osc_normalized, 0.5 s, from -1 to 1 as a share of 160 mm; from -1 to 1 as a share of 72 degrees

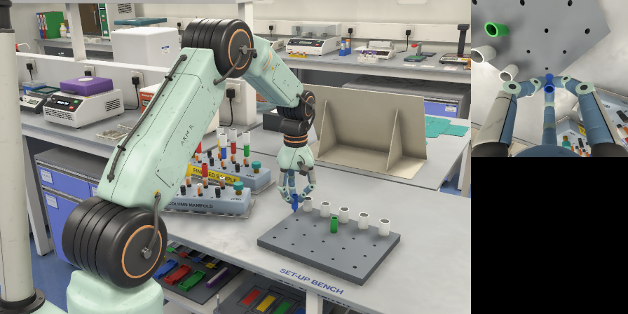R 555 13 88, 1 1 -100, -23 97 0, 11, tips 0 -14 146, 12 7 146, -12 7 147. Base. Camera -403 -520 635, 74 56 -37, 59 -81 -4

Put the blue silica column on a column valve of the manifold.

[-0.157, 0.581, 0.212, 0.000, 0.001, 0.018, 1.00, 0.000, 0.000, 0.000, 0.000, 0.000, 0.000, 0.000, 0.000, 0.000, 0.000, 0.000, 0.000]
